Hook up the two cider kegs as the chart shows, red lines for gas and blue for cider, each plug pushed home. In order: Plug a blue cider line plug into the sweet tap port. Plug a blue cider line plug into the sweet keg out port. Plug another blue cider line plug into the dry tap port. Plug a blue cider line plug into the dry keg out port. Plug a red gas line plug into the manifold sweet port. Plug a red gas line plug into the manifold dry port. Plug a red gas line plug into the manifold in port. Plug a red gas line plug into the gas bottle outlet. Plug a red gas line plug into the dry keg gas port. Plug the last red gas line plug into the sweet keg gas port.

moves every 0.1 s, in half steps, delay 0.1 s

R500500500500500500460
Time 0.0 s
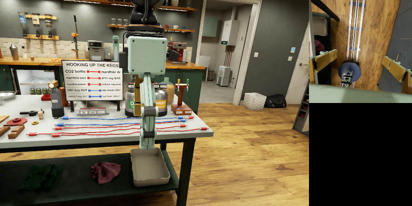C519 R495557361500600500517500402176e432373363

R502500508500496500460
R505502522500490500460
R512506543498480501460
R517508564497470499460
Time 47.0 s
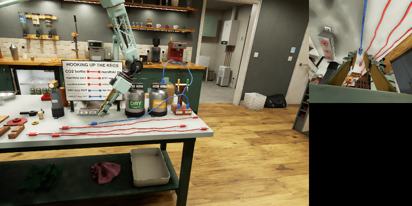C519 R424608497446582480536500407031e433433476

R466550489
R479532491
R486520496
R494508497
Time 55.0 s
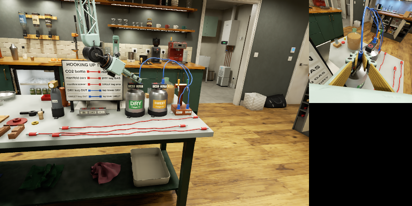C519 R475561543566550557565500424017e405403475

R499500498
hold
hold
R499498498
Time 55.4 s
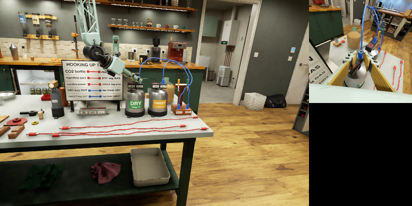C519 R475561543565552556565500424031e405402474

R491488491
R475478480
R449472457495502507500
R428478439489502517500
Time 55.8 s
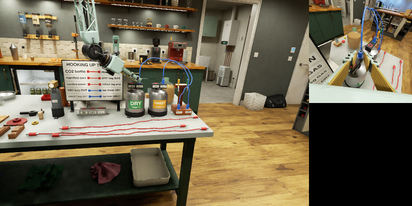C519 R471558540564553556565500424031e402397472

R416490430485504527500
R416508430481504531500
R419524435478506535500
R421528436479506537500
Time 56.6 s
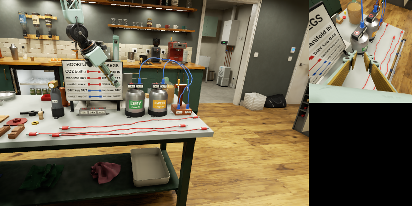C519 R439564514540584536557508418031e389378458

R434534447478508539500
R437534448478508539500
R437534452478508539500
R439536451478508539500
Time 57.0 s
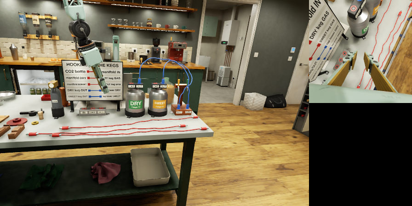C519 R426570503519596522550510414031e391377456

R442534452480508538500
R443532454480510538500
R444532456481510540500
R445536457480510538500
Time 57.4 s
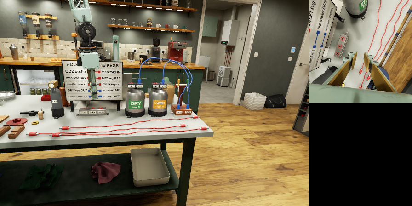C519 R414577494496600508541509409031e397381457

R446540456480508538500
R447540458480508538500
R451544461480510538500
R453550464482510537500
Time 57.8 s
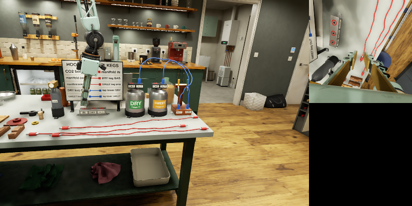C519 R403585485472596496533506406031e407392463

R456558470482510537500
R463564475484510536500
R475562484486508528500
R486554492492506518500
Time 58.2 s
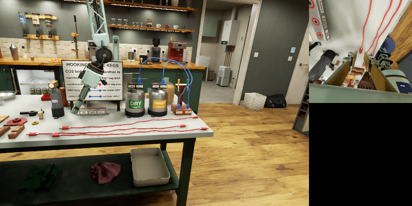C519 R395596479449585487526501403031e421411470

R495532498
R499512498
hold
hold
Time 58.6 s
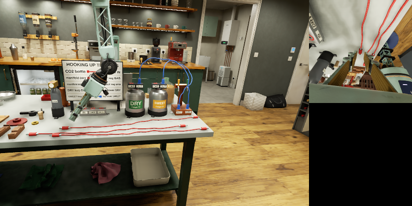C519 R394602479444582486524500403031e424417472

hold
hold
hold
R479532495501500502500
R458560491
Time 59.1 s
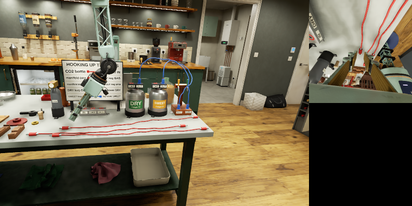C519 R394602479445582487524500403031e425418473

R453568489
R465550490
R477532492
R487520498
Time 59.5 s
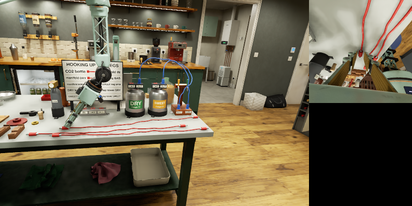C519 R385614477444582486524500403031e425428480

R493508499
hold
hold
R500500500500500500469
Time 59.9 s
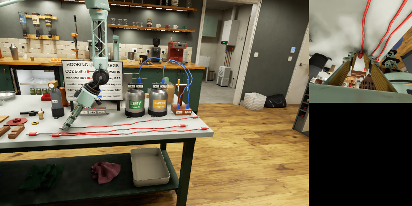C519 R384616477444582487524500403031e425429480

hold
hold
hold
hold
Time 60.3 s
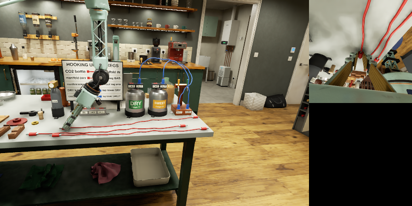C519 R384616477444582487524500403018e425429480

hold
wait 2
R502488499
R500474500501500497500
R501448502503498489500
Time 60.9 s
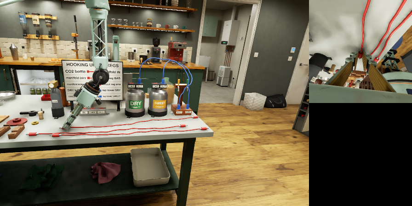C519 R384614477444582487524501403017e424427479

R498430505506494481500
R499426510508490473500
R497438515508486468500
R498446517508486466500
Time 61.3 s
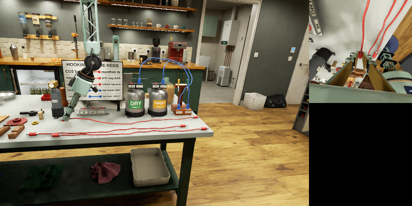C519 R384600478460591490529502404017e409406475

R497448520509486467500
R495450521511486466500
R497454524512486468500
R498458529514486467500
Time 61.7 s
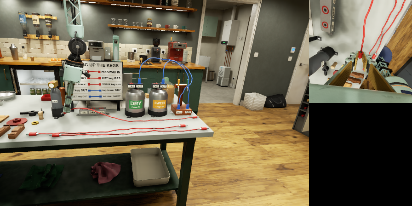C519 R384590483483598495539502408017e390390472

R501460531517486468500
R507466537517488468500
R513472541517488468500
R519480547518488467500
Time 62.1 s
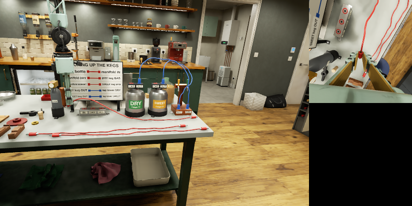C519 R385582490505600506547503412017e375381469

R522486552518490467500
R526492556520492466500
R529500557520492466500
R535506559520490466500
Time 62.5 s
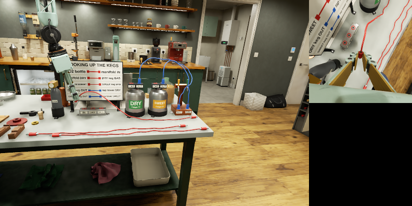C519 R391580501525595520554503416017e366382474

R536510560520490466500
R537514559522492465500
R538516561522494465500
R541522562524494464500
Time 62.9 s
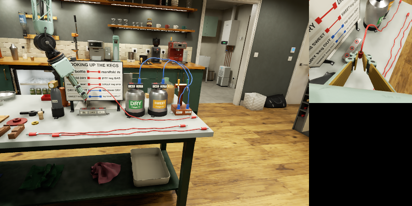C519 R398582513543584534560502420017e362393486

R542528564525494466500
R544538563525494466500
R544546560524494469500
R539558549521494472500
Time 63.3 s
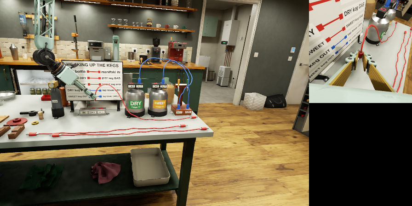C519 R407589526557567547563501423017e363415502

R534564536518496479500
R520546519511496487500
hold
hold
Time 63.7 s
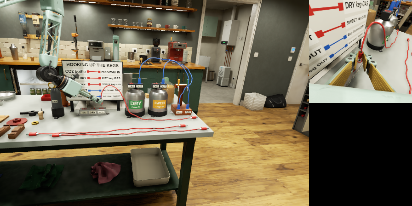C519 R412597531562557554565500424017e365434512

hold
hold
hold
hold
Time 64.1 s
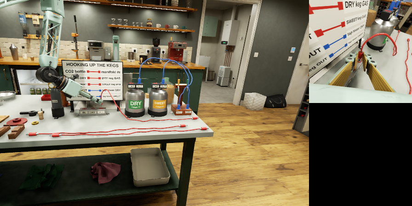C519 R412597531562558554565500424017e366434512

hold
hold
hold
hold
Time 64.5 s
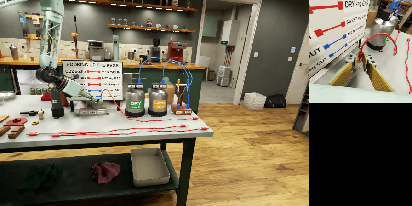C519 R412597531562558554565500424017e366434512

hold
R501510502503500496500
R502518504505500493500
R502520504
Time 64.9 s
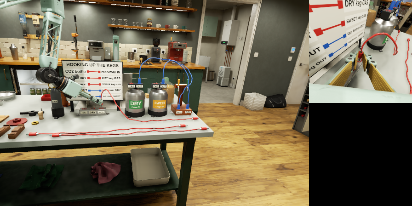C519 R412599531563556554565500424017e365437514

R500516500
R499512498
R498512501
hold
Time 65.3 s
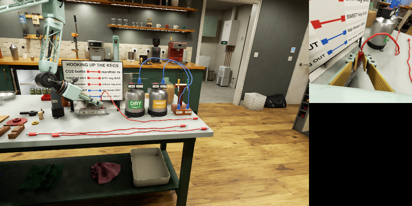C519 R412602531563554555565500424017e365442516

hold
hold
R503510501
R503516501
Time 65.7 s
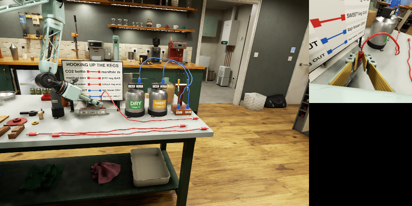C519 R412602531564554555565500424017e365443516

R503522501
R500522500
R500526500
R501526502
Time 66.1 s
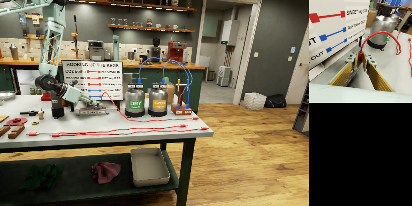C519 R412605531564553556565500424017e365447518

hold
hold
R503510501496500505500
R500502500496500505513
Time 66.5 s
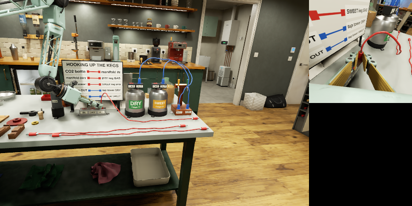C519 R412605531565552556565500424017e364448518

hold
R500502500
hold
R499496498
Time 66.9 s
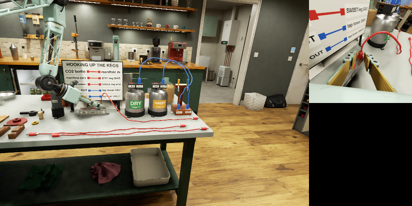C519 R412605531564554555565500424031e365446517

R491488491
R477476479
R460458460492502507500
R449446446483504514500
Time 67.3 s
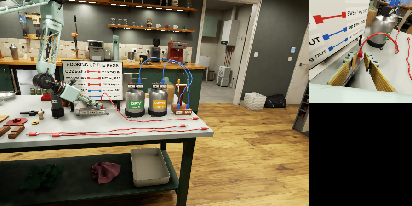C519 R407601527563556554565500424031e361440516

R450440438477506520500
R456446437474506523500
R459452438475508525500
R461450437476508527500
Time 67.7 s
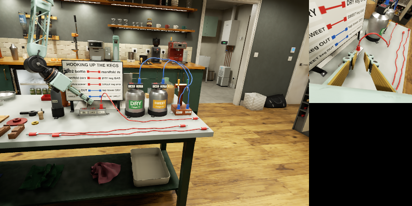C519 R398589514556572542563497422031e355414503

R463452436476510531500
R465456432475510534500
R463462433476510536500
R463470433477510538500
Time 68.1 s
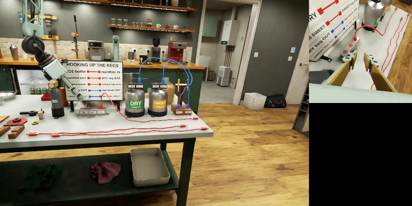C519 R390581501542586528558498419031e356389484

R465478432478510539500
R466488434477510540500
R465496437477510540500
R465504441478510539500
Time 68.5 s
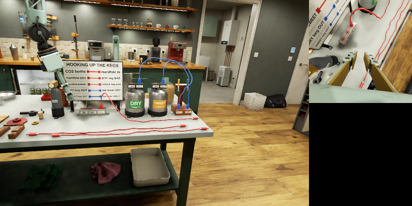C519 R383577488520597513552500415031e363377470

R468512442480510538500
R472520445480510538500
R474524448480512538500
R474526453481512540500
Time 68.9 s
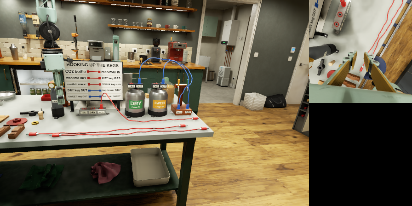C519 R377580476497600499546500411031e374378467

R473528455483512539500
R474530457483512539500
R476532461485514538500
R480534463485514540500
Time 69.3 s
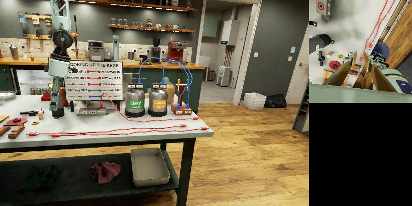C519 R371586468472595489538500407031e391388469

R478536464485514540500
R480538468487514539500
R480542472489514538500
R483548477489514538500
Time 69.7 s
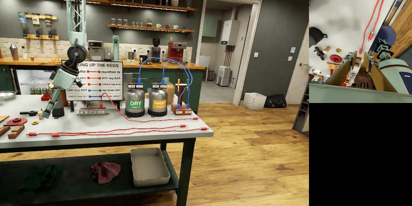C519 R367594461447583484529500404031e411405473

R485552485492514534500
R486550492493510524500
R491536496498506513500
R496518500500502504500
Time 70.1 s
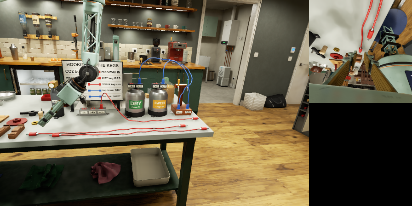C519 R364603459431571484522499402031e426425477

hold
hold
hold
hold
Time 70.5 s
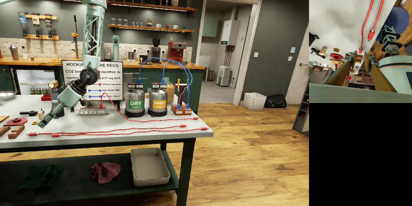C519 R364604459431571484522500402031e426426477

hold
hold
R474528494500502500500
R448552488
R442558486
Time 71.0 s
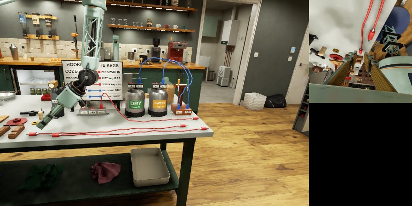C519 R359609458431571485521500402031e426432481

R458542491
R476528493
R485518497
R491508496
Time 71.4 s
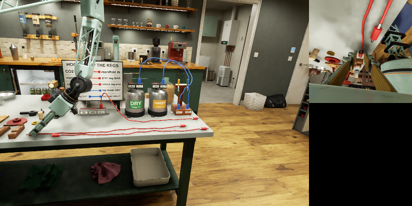C519 R352616456431571485521500402031e424440487

hold
R500500500
R501500502500500500470
hold
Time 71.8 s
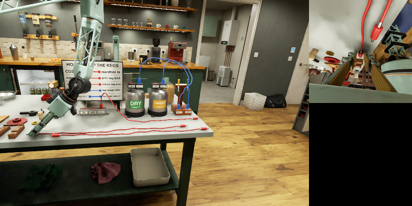C519 R352616456431571485521500402031e424440487

R500500500
hold
hold
hold
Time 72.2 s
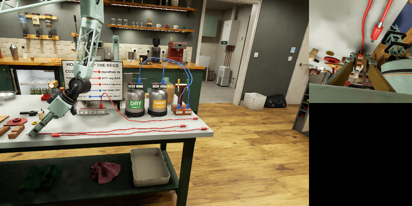C519 R352616456431571485521500402017e424440487

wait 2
R500486500
R503470501
R506450503502494492500
R511438508505486484500
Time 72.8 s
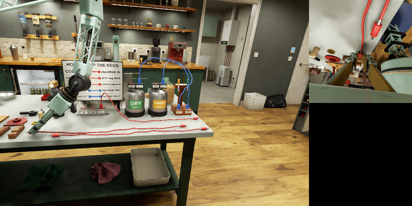C519 R353611456432572485522501402017e422433485

R516438512507480476500
R522446515507478471500
R528456517509480470500
R532460521510480469500
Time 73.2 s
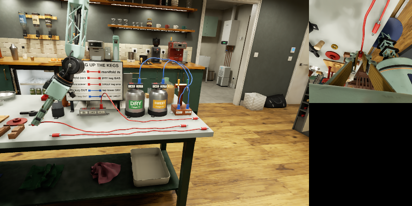C519 R357599459449584483535501406017e405410481

R533464523510480469500
R536464528511482466500
R539468529511482466500
R541470530513482465500
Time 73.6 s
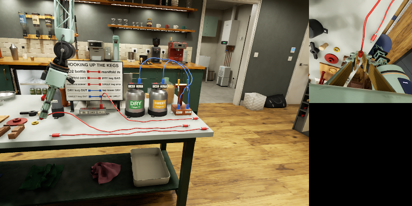C519 R365592464471595485547501412017e389394476

R540474535513484465500
R538476541515484465500
R537478546516484466500
R536484549516482466500
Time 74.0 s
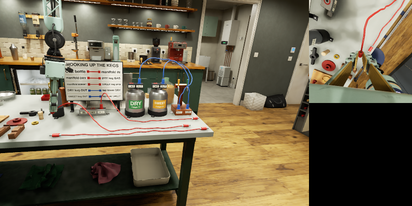C519 R373586472494600494556498417017e376384472

R536488553518484467500
R536488560520484466500
R533490564521484468500
R531494569521484468500
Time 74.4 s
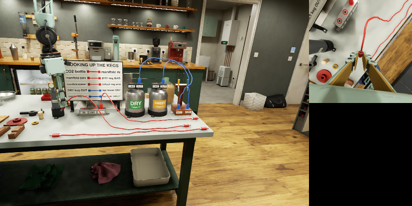C519 R380584484514599507565496424017e367382474

R532498574522484470500
R530500579525486470500
R530502584527486471500
R529506589530486472500
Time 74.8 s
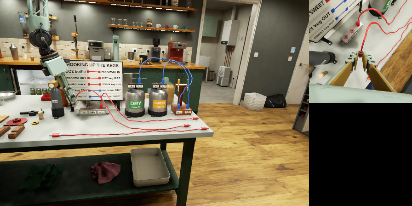C519 R387583499531592523571494430017e361388481

R532514595534488474500
R535520597535488476500
R537532596534490479500
R535544588532492483500
